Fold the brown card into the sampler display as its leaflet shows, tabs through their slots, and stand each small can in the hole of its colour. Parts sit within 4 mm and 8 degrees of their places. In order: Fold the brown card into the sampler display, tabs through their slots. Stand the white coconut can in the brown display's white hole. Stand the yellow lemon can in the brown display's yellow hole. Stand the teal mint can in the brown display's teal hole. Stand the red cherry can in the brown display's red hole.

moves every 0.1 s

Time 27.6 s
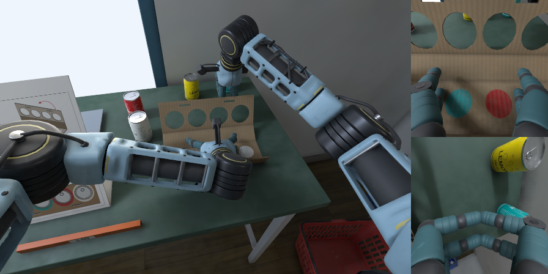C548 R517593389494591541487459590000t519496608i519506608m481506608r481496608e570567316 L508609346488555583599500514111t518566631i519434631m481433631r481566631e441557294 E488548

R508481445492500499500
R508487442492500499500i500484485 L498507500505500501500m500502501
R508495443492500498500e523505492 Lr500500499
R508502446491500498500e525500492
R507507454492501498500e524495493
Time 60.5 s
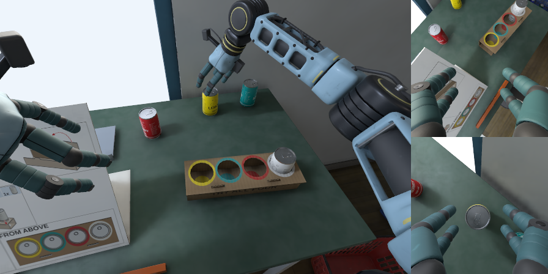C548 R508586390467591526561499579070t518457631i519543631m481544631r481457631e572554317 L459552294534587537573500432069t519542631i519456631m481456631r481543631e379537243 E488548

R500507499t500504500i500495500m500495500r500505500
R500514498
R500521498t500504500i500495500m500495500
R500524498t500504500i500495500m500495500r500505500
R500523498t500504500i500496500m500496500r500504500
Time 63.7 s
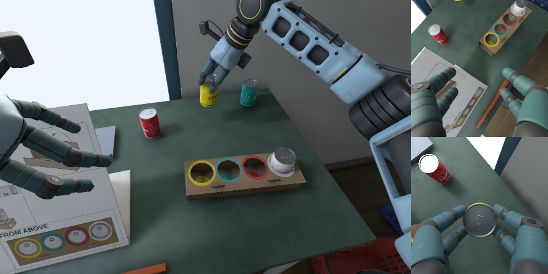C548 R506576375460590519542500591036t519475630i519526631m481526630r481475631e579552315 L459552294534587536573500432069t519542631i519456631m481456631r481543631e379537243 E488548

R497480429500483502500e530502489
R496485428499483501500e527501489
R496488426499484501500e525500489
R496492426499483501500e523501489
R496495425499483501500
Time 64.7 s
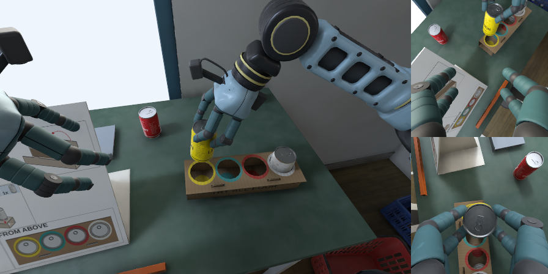C548 R503573323452588498495499600036t519475630i519526631m481526630r481475631e597555307 L459551295534587537573500432069t519542631i519456631m481456631r481543631e379537244 E488548

R499529480499488501500
R500523491
hold
hold
hold
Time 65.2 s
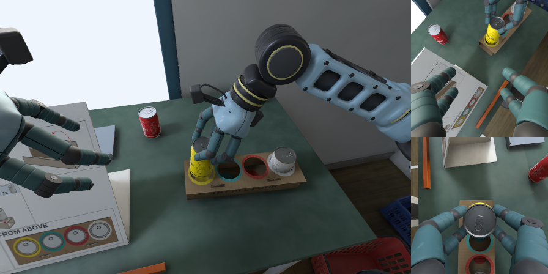C548 R503580319452588494488500599036t519475630i519526631m481526630r481475631e598559305 L459551294534587537573500432069t519542631i519456631m481456631r481543631e379537243 E488548

R500500499
hold
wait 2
R502504499499500501500
R503508499498500502500
R503510499498500503500
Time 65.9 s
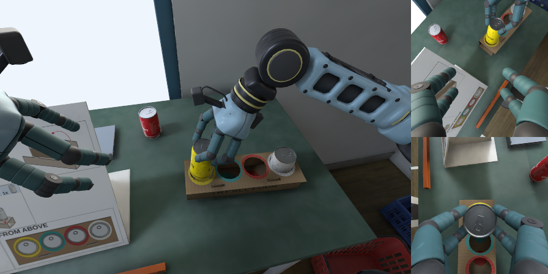C548 R503582319451587493488501599036t519475630i519526631m481526630r481475631e599559305 L459551295534587537573500432069t519542631i519456631m481456631r481543631e379537243 E488548

R503509499
R503506499
R504504499
R504503499
R503504499500500499500
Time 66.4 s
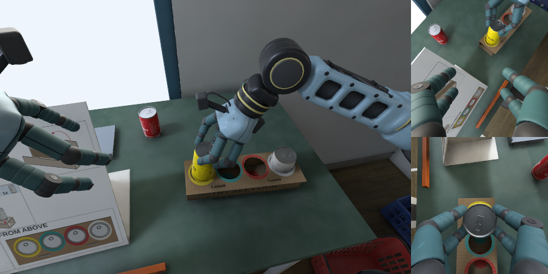C548 R504584319450586492488502599035t519475630i519526631m481526630r481475631e601561303 L459551295534587537573500432069t519542631i519456631m481456631r481543631e379537243 E488548

R500506499500500498500
R497509499500500495500
R494513499501500492500
R493516498501500490500t500518494m501469487r501530487
R494520498502500491500
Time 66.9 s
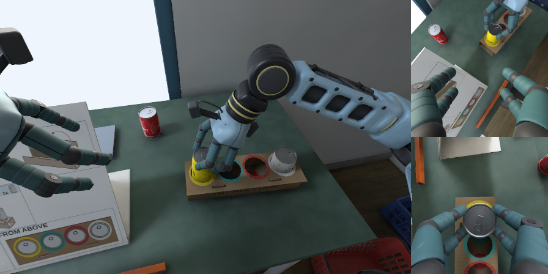C548 R502589319457590492488503599036t519475630i519526631m481526630r481475631e598562305 L459551295534587537573500432069t519542631i519456631m481456631r481543631e379537243 E488548

R496521498501500493500
R498519498
R499514499
R500508499
hold
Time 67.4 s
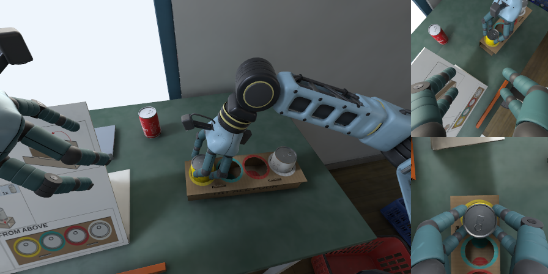C548 R501595319461592493488502599035t519475630i519526631m481526630r481475631e595563307 L459551295534587537573500432069t519542631i519456631m481456631r481543631e379537244 E488548

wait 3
Rt500509498i500483495m500484495r500516495
Rt500501500i500501500m500501500r500501500
R500500499t500498500i500502500m500502500r500498500
R500498499t500496500i500504500m500504500r500496500
R500489499t500490500i500510500m500510500r500489500
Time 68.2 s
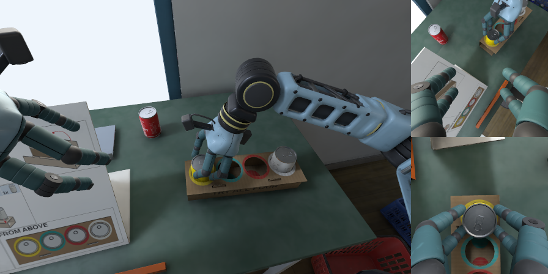C548 R501595319461592493488502599041t519472630i519529631m481528630r481472631e595563307 L459551295534587537573500432069t519542631i519456631m481456631r481543631e379537244 E488548

R501478500t499482500i500517500m500518500r500482500
R501466500500503501500t499485501i500513501m500514501e497483504
R503461502501506501500t499493500i500508500r500491500
R507466512501513501500t500499500i500502500m500502500r500498500
R514476524501518500500t500501500
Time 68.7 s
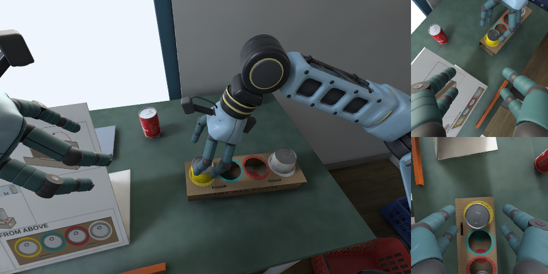C548 R502585320460592496493502600070t518456631i519543631m481543631r481456631e595559308 L459552294534587537573500432069t519542631i519456631m481456631r481543631e379537243 E488548

R521487540501523500500
R526495552501524500500
R529499560501524501500
R530502563501523501500
R530503565501523501500
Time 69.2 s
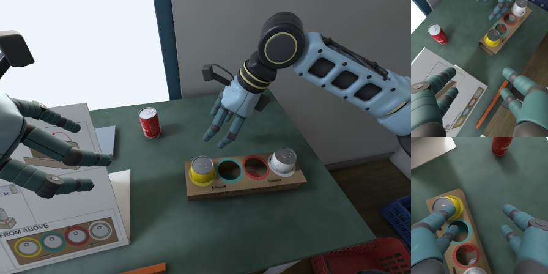C548 R511582339460591508523502597070t518457631i519543631m481543631r481457631e599557305 L459552295534587537573500432069t519542631i519456631m481456631r481543631e379537243 E488548

R530504566501523500500
R529504566501523500500
R529504567502522500500
R529503566502522500500
R530502566502522500500e486495509
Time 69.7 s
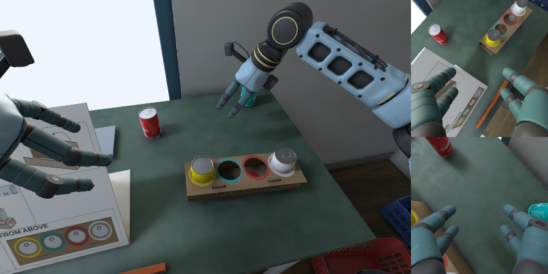C548 R522583365464591519550502586070t518457631i519543631m481543631r481457631e597557307 L459552294534587537573500432069t519542631i519456631m481456631r481543631e379537243 E488548

R531502566502522500500e483492511
R533502565502522500500
R534503563502521500500
R535504559502519500500
R532505551502516499500
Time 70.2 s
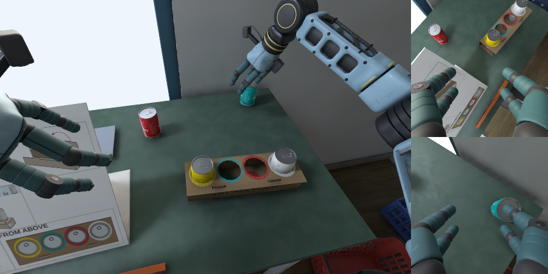C548 R535584391470591529572502569070t518457631i519543631m481543631r481457631e589554311 L459552294534587537573500432069t519542631i519456631m481456631r481543631e379537243 E488548

R528506541502513499500
R519504526
hold
hold
hold
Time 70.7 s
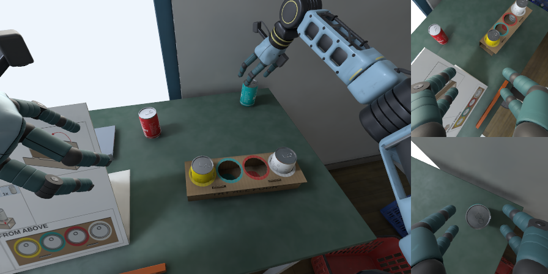C548 R542586402474591533580500560070t518457631i519543631m481543631r481457631e584553313 L459552294534587537573500432069t519542631i519456631m481456631r481543631e379537243 E488548

hold
hold
hold
R500507499t500505500i500495500m500495500r500505500
R499514499
R499521498t500505500i500495500m500495500r500505500
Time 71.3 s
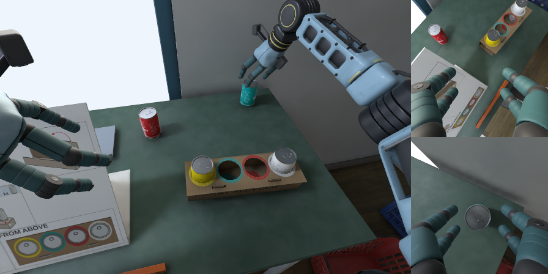C548 R542588402475591534580500560063t519461631i519539631m481539631r481460631e584554313 L459552294534587537573500432069t519542631i519456631m481456631r481543631e379537243 E488548

R499524498t500505500i500495500m500495500r500505500
R500523498t500503500i500496500m500496500r500504500
R500519498t500510499i500485498m500485498r500515498
R500512498t500504500i500494500m500494500r500506500
Rt500500501i500501500m500501500r500499500
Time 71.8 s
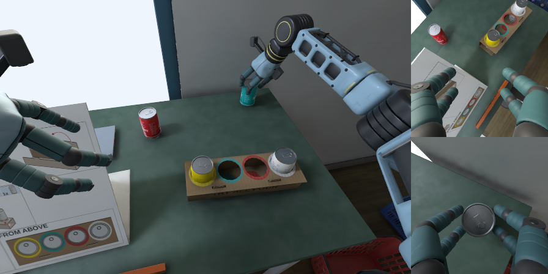C548 R542596402475591534580500560044t519469631i519529631m481529630r481470631e585558313 L459552294534587537573500432069t519542631i519456631m481456631r481543631e379537243 E488548

Rt500496501
hold
Rr500498500
hold
Rt500505499i500495500m500495500r500505500
Rt500505500
Rt500505500r500505500
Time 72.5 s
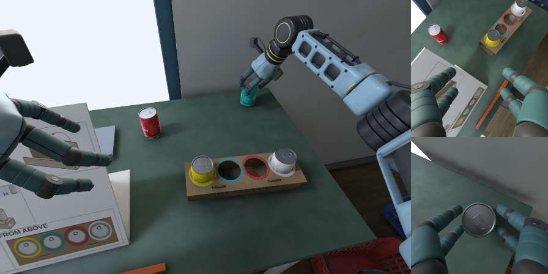C548 R542596402474591534580500560048t519468631i519532631m481532631r481468631e585558313 L459552294534587537573500432069t519542631i519456631m481456631r481543631e379537243 E488548

Rt500505500i500495500m500495500r500505500
Rt500505500i500495500m500495500r500505500
Rt500501500i500495500r500505500
Rt500499500i500499500m500499500r500505500
Rt500505499i500493499m500493499r500507499
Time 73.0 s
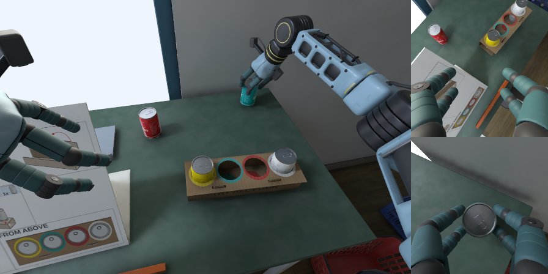C548 R542596402474591534580500560041t519471631i519528631m481528631r481472631e585558313 L459552294534587537573500432069t519542631i519456631m481456631r481543631e379537243 E488548

Rt500515496i500480494m500481494r500519494
Rt500522493i500469488m500469488r500530488
R500498499t500516495i500475491m500476492r500524491
R500489499t500514496i500476492m500478493r500522493
R500477499
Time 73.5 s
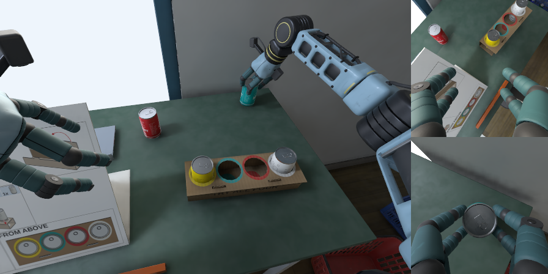C548 R542596402475591534580500560036t519474630i519527631m481526631r481475631e585558313 L459552294534587537573500432069t519542631i519456631m481456631r481543631e379537243 E488548

R500464497500497500500t500515496i500475492m500476492r500523492
R499457493500493501500t499514496i500477492m500478493r500522493
R496458481500486501500t499516495i500473490m500475491r500525491e507485497
R492462468501480501500t499518494i500470488m500472489r500528489e518489492
R488467452501476501500t500520493i500467486m500469487r500531487
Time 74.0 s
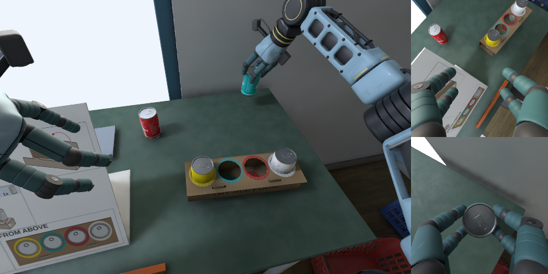C548 R541582398470590531573500569036t519474630i519527631m481525631r481475631e586553312 L459552294534587537573500432069t519542631i519456631m481456631r481543631e379537243 E488548

R484472439501476501500
R482477431500477502500
R481481427500478501500
R480484426499479501500
R480487425499480501500
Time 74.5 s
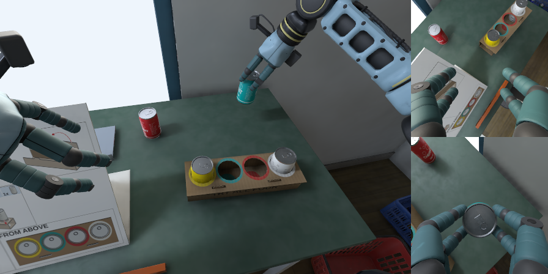C548 R534573373461589522549499587036t519475630i519527631m481525631r481475631e599554305 L459552294534587536573500432069t519542631i519456631m481456631r481543631e379537243 E488548

R479490425499480501500
R479492424499480501500e521498483
R479495424499480501500e518499484
R479498424499479501500e517499485
R479503425499478502500
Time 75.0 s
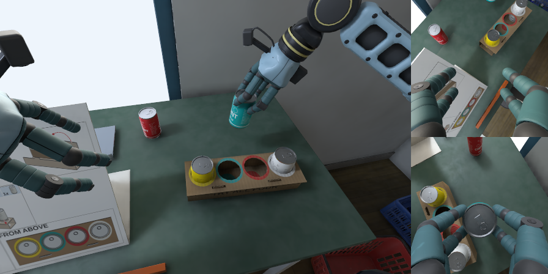C548 R525570345456589512525499597036t519475630i519527631m481525631r481475631e607554299 L459552294534587536573500432069t519542631i519456631m481456631r481543631e379537243 E488548

R480508428499476502500
R483512439499474502500
R487517452499474502500
R492523469499479501500
R496528482499486501500
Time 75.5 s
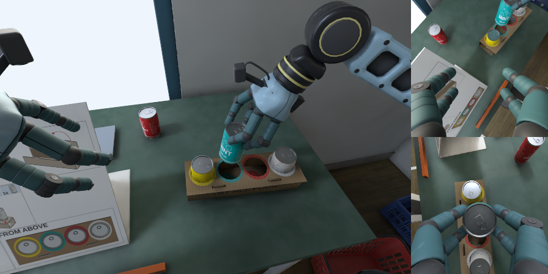C548 R519575323452588497494500600036t519475630i519527631m481525631r481475631e610555296 L459552295534587537573500432069t519542631i519456631m481456631r481543631e379537244 E488548

R498523491
hold
R500505498
hold
hold
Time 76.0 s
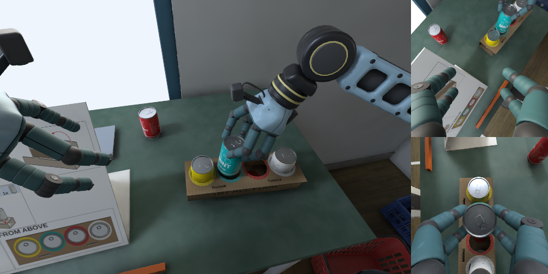C548 R519581321452588494488500599036t519475630i519527631m481525631r481475631e611557294 L459552295534587537573500432069t519542631i519456631m481456631r481543631e379537243 E488548

hold
R503502499501500502500
R505504499502500503500
R505506499
R504506499501500502500
R502506499
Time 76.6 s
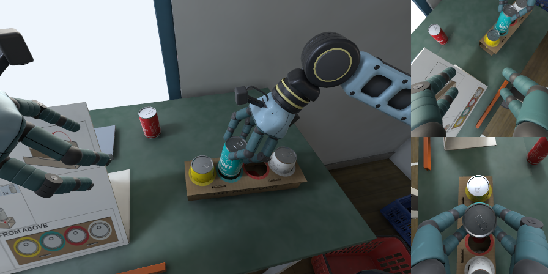C548 R520582321450586495488498599036t519475630i519527631m481525631r481475631e613557292 L459552295534587537573500432069t519542631i519456631m481456631r481543631e379537243 E488548

R501507499
R502505499
R504503499
R504503499
R502504499
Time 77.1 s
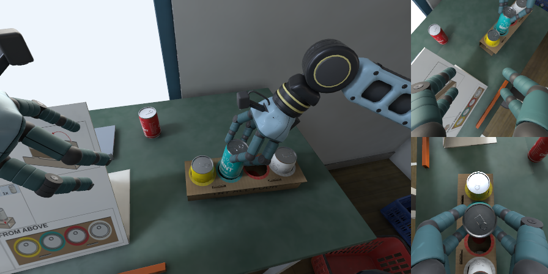C548 R521584321449586495488498599036t519475630i519527631m481525631r481475631e614558290 L459552295534587537573500432069t519542631i519456631m481456631r481543631e379537243 E488548

R499506499500500498500
R497509499501500496500
R495513499501500492500t499519494i501467486m501469487r501530487
R493516499502500490500i501467486m501469487r501530487
R493519498501500491500i501467486m501469487r501530487
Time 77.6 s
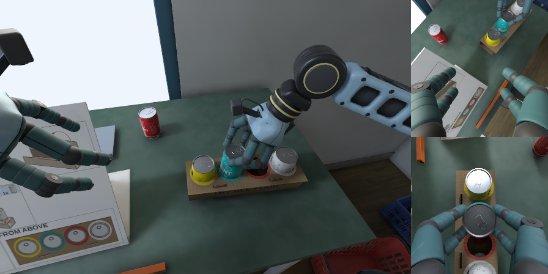C548 R520589321455589496487499599036t519475630i519527631m481525631r481475631e612559293 L459552295534587537573500432069t519542631i519456631m481456631r481543631e379537243 E488548

R495521498501500493500i501467486m501469487r501530487
R498518498i501467486m501469487r501530487
R500514498i501467486m501469487r501530487
R500508499i501467486m501469487r501530487
Ri501467486m501469487r501530487
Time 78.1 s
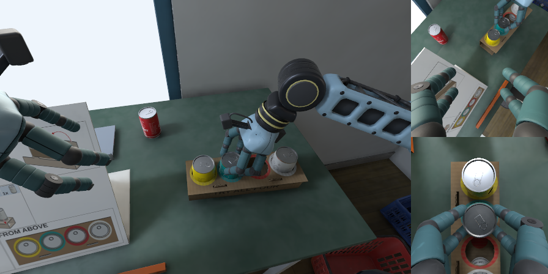C548 R518595321460592496487499599036t519475630i519527631m481525631r481475631e610561295 L459552295534587537573500432069t519542631i519456631m481456631r481543631e379537243 E488548

Ri501467486m501469487r502530487
Ri502467486m502469486r502530487
Ri502467486m502469486r502530487
Ri502467486m502469486r502530487
Rt499515496i501475491m501476491r501523492
Rt500505499i500491498m500492498r500508498
Rt500499500i500501500m500501500r500499500
R500499499t500497500i500503500m500503500r500497500
R500497499t500495500i500505500m500505500r500495500
R500489499t500483500i500516500m500518500r500482500
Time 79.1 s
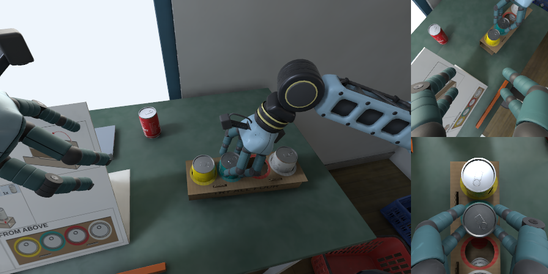C548 R518595321460592496487499599043t519471630i519530631m481528631r481472631e610561295 L459552295534587537573500432069t519542631i519456631m481456631r481543631e379537244 E488548

R500479499t499482500i500516500m500518500r500481500
R499466500500502500500t499489500i500511500m500513500r500487500
R495458503500505500500m500505500r500495500
R481461513500510501500
R466469524500514501500r500501500e465491531
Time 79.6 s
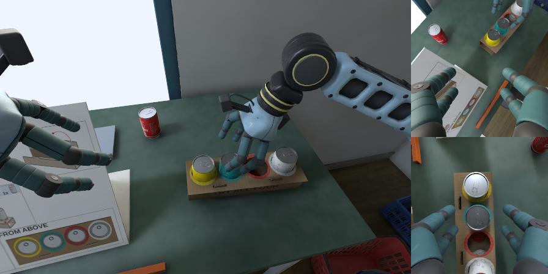C548 R517584322460592498492498600071t518456631i519543631m481544631r481456631e607558299 L459552295534587537573500432069t519542631i519456631m481456631r481543631e379537244 E488548

R453481533500515501500e454495536
R447491539500515501500e449495535
R444498541500514501500e445497532
R444503541501513501500e446496527
R444506541501513501500
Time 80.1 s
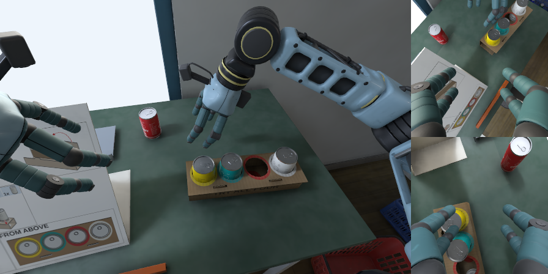C548 R498580337460591504510500599071t518456631i519543631m481544631r481457631e588557312 L459552294534587537573500432069t519542631i519456631m481456631r481543631e379537243 E488548

R444508541501513501500
R444510541501513501500
R444511541501513502500
R445512540502513502500
R448511539502513502500
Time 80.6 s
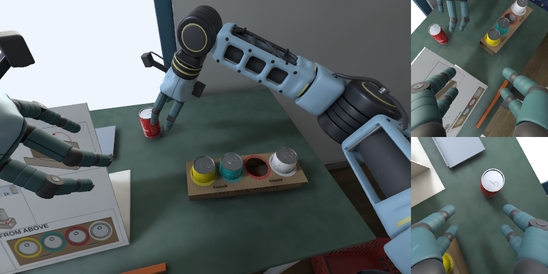C548 R476584353460591510527501596071t518456631i519543631m481544631r481457631e565556318 L459552294534587537573500432069t519542631i519456631m481456631r481543631e379537243 E488548

R454508534502512501500
R463506528502511501500
R476503518
hold
hold
